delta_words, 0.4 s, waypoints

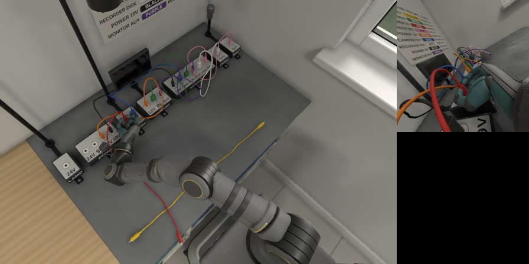R -229 798 449, -50 14 85, 85 -6 52, 4, tips 15 27 91, 15 51 91, 6 36 60. Base. Camera 1655, 4 90 44, 100 -5 0

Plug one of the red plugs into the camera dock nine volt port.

R up 12 away 1 tipaway 0 open 3t500500500i500502501m499501503 B500499500
